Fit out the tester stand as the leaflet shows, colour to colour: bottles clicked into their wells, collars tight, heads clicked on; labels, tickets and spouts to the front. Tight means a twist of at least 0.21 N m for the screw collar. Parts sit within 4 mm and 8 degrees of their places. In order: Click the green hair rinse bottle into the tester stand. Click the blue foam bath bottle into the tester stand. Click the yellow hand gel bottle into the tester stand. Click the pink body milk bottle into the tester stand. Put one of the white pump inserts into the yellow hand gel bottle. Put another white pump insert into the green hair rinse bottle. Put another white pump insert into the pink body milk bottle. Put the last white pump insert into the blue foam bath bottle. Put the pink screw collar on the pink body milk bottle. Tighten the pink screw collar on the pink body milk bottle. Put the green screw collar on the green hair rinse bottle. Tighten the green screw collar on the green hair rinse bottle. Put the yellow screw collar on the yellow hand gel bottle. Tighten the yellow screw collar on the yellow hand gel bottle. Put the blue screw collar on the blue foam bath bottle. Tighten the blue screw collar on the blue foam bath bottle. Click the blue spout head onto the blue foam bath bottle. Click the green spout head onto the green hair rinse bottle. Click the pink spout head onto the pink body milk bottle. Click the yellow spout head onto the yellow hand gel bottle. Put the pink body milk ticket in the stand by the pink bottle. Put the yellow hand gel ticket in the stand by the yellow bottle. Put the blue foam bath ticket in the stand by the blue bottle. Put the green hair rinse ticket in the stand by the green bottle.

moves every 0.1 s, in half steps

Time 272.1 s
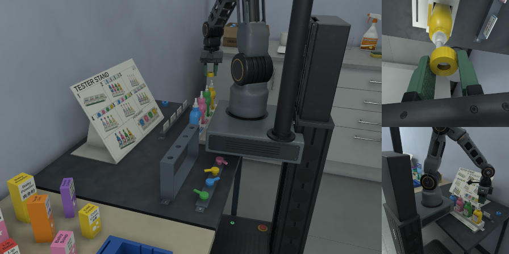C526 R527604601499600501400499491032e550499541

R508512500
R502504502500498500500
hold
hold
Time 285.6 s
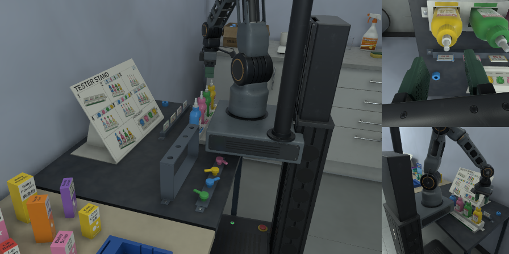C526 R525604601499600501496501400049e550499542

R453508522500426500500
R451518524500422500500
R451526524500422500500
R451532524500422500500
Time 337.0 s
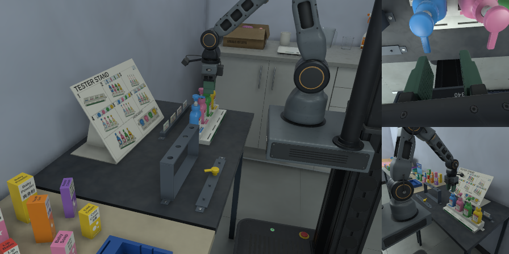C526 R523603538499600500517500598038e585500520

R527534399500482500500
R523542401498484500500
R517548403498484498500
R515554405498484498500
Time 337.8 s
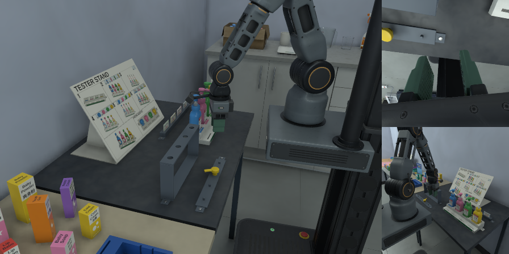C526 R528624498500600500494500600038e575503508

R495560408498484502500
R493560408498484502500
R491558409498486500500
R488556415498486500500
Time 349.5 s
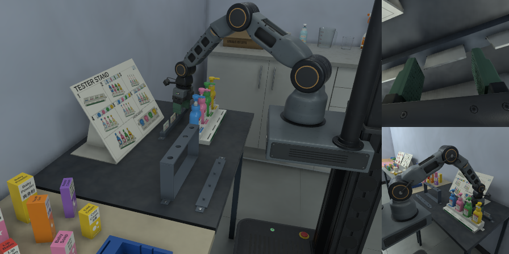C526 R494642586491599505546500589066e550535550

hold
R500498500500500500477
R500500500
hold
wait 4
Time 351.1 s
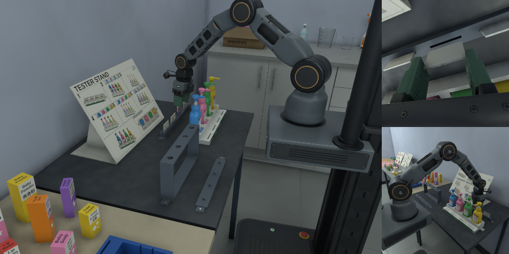C526 R494631586490599505546500589052e553530548

R513394489
R525398477
R542406466
R554412455
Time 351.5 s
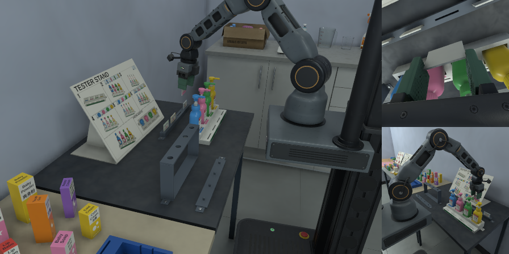C526 R500611581490599505547500589052e563516541

R563418447
R567420443
R569432441
R571444441
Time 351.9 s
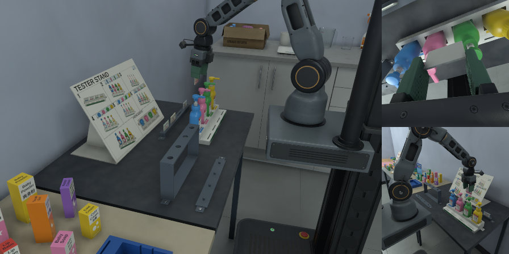C526 R512596571490599505547500589052e579503530

R573468440500502498500
R573488438
R573502436
R571508439
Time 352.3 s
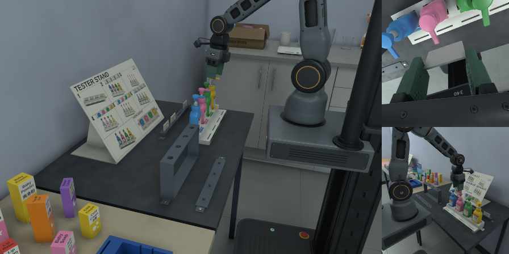C526 R529593556490599506547500588052e594497519

R558522453
R540540466
R521568481
R510590493
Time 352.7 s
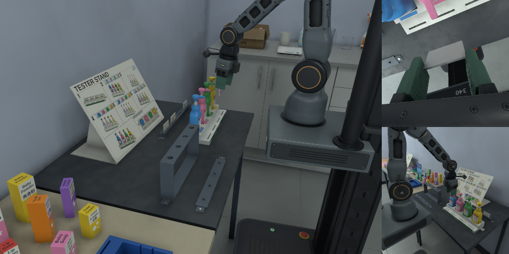C526 R537603550491599505547500588052e598497517

R504606498
R500614500
R500614500
R500608500
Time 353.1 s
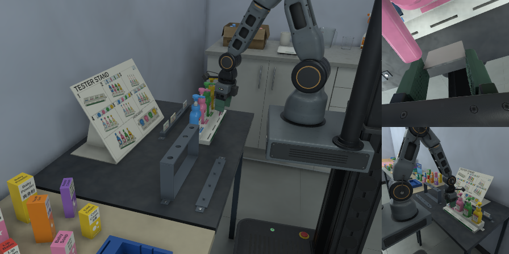C526 R537624550491599505547500588052e581502526

R500584500
R500558500
R500530500
hold
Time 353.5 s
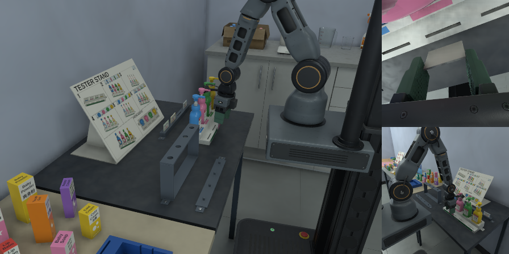C526 R537637550491599505547500588052e569509533

hold
hold
R488500505
R477502513500498500500
R475504515
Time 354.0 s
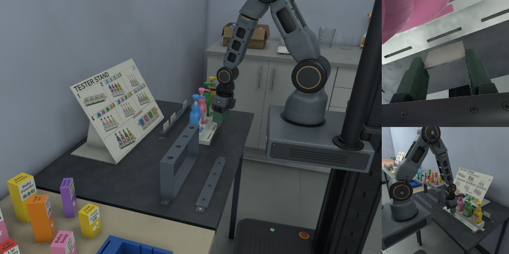C526 R535637551491599505547500588052e568509533

R481508511
R490512505
R496516502
R500518500
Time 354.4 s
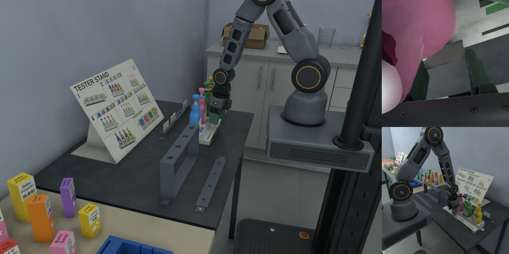C526 R532640553491599505546500589052e565512535

R500518500
R500512500
hold
hold
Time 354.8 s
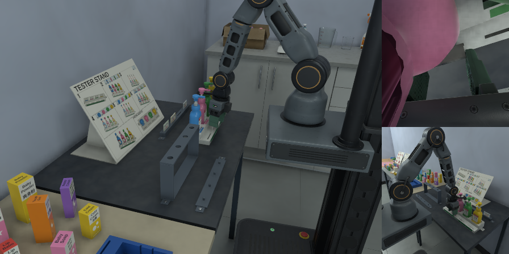C526 R532642553491599505546500589052e563513536

R500500500
R500500500500500500514
hold
hold
hold
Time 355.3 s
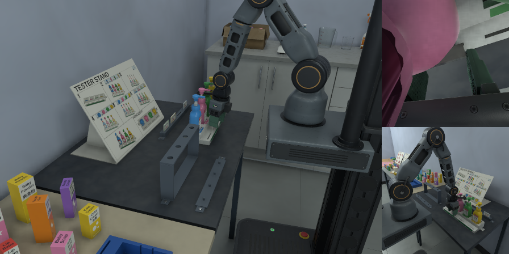C526 R532642553491599505546500589059e563513536

hold
hold
R502498498
R512490493
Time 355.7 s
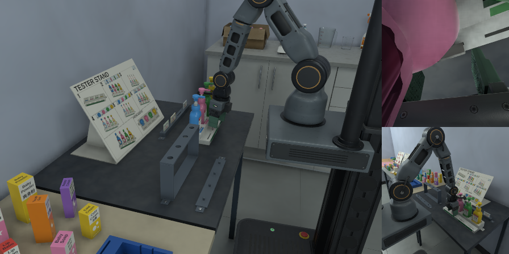C526 R532642552491599505547500589066e563513536

R525480487
R527468485
R523454489
R512434495
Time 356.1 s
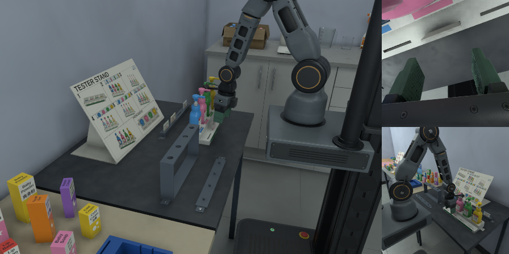C526 R537634550490599505546500589066e570508532

R502416500
R486412503
R470418508
R447430517
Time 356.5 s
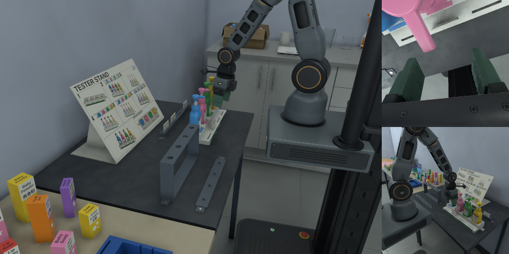C526 R533616551490599505547500588066e584500524

R427438526
R410446530
R402456531
R402476531
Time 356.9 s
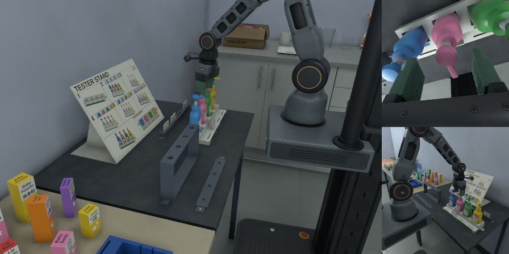C526 R515606557491599505547500588066e580502525

R404498531
R408526529
R412548530
R421566526500502502500
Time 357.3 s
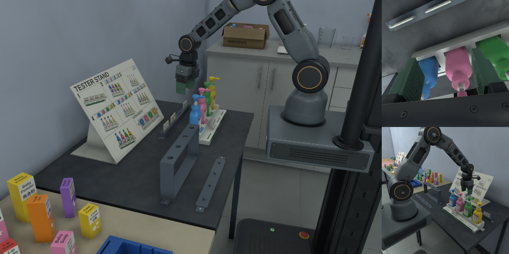C526 R496612563491600505547500588066e565511532

R433576523
R455580516
R476580509
R490568503
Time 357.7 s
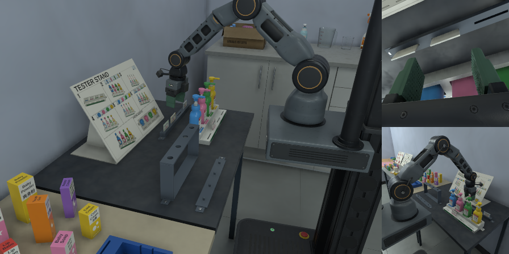C526 R488626566491599505547500588066e553523537

R498552500
R500528500
hold
hold
hold
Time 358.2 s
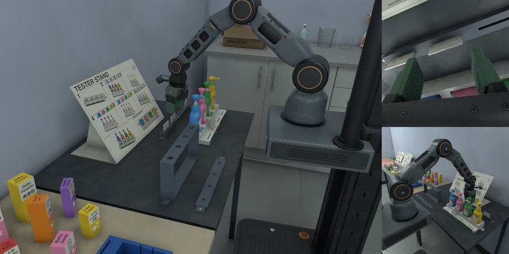C526 R488633566490599505547500588066e550527538

R500518500
R500536500500498500500
R500544500
R500538500
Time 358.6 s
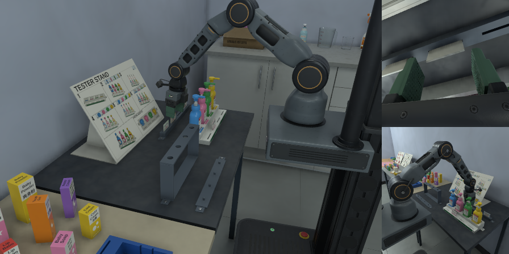C526 R488639566490599505546500589066e548530539

R502524500500500502500
hold
hold
R500500500500500500478
